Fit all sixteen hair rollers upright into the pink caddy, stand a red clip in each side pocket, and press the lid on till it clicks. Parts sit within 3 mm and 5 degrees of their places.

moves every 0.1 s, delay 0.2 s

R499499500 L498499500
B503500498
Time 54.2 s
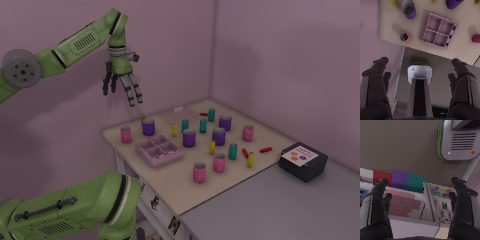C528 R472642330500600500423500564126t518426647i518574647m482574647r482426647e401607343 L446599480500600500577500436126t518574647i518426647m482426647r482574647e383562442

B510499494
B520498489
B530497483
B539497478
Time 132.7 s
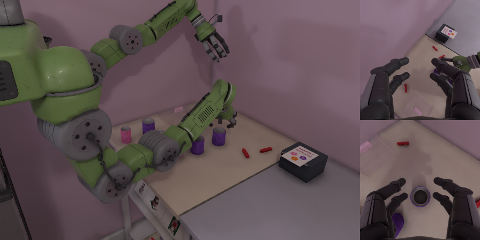C528 R540637504511577563599500483057t518463647i518537647m482537646r482464646e482611411 L542577538561576478467500406045t518531646i518469647m482469646r482531646e448554504

R499500499t500497500i500503500m500503500r500497500
R499501499t500492500i500508500m500508500r500492500
R499506499
R499512498
R499517498
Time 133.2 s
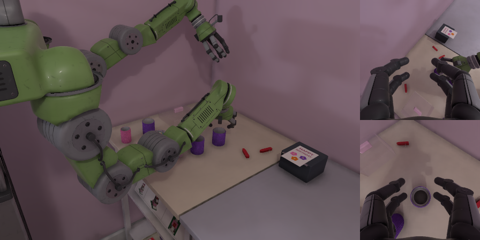C528 R540638504511577563599500483067t518458647i518541647m482541646r482459647e482612410 L542577538561576478467500406045t518531646i518469647m482469646r482531646e448554504

R499518499
R499514499
R499507499
hold
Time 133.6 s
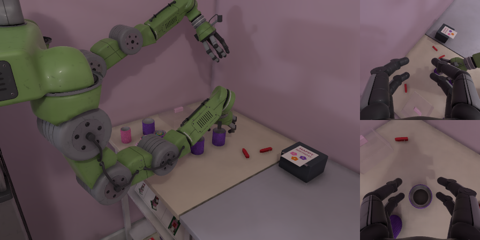C528 R540645504511577563599500483073t518456647i518544647m482544646r482456646e481615410 L542577538561576478467500406045t518531646i518469647m482469646r482531646e448554504

R499500499
hold
hold
Rt500503500i500497500m500497500r500503500
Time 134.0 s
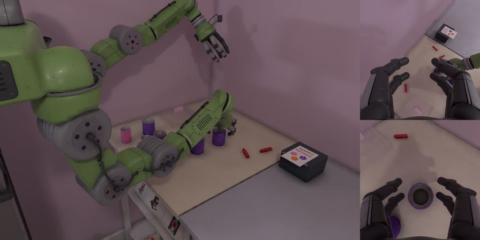C528 R540646504511577563599500483073t518456647i518544647m482544646r482456646e481615409 L542577538561576478467500406045t518531646i518469647m482469646r482531646e448554504

Rt500508500i500492500m500491500r500509500
Rt500501500i500498500m500498500r500502500
Rt500505499i500491499m500491499r500508499
Rt500504500i500496500m500497500r500503500
Ri500495500m500495500r500505500
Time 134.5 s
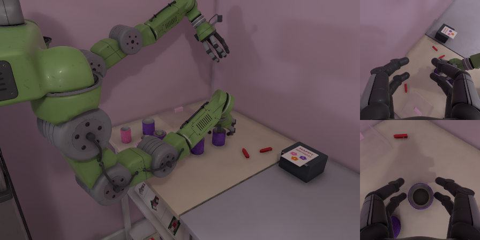C528 R540646504511577563599500483064t518460647i518540647m482539646r482461646e481615409 L542577538561576478467500406045t518531646i518469647m482469646r482531646e448554504

Rt500501500i500500501m500500501r500500501
Rt500504499i500492499m500492499r500507499
Rt500502500i500498500m500498500r500502500
Rt500503500i500495499m500495499r500505499
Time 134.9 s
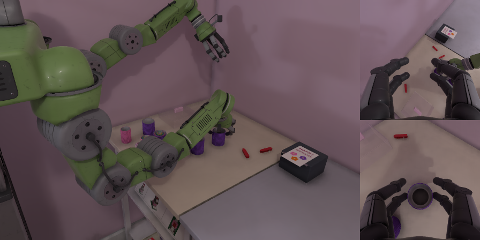C528 R540646504511577563599500483054t518465646i518534647m482534646r482465647e481615409 L542577538561576478467500406045t518531646i518469647m482469646r482531646e448554504

R500497499t500500501i500502500m500500501r500501500
R499489499
R497479498
R489466495m500498500
R480458491
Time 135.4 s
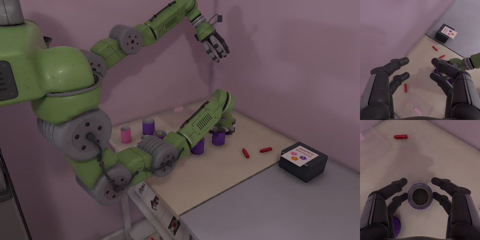C528 R540642504511577563599500483050t518466647i518533646m482535647r482466646e481614410 L542577538561576478467500406045t518531646i518469647m482469646r482531646e448554504

R468461487m500498499
R459471483m500498499r500502501
R453483481m500498499
R449491479
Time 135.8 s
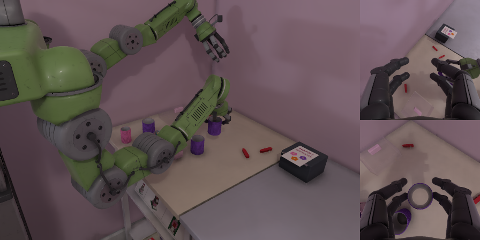C528 R531629500511576564598500483051t518466647i518533646m482534647r482466646e474612406 L542577538561576478467500406045t518531646i518469647m482469646r482531646e448554504

R448497479
R448499479
R448500479m500498500r500503499
R449501479
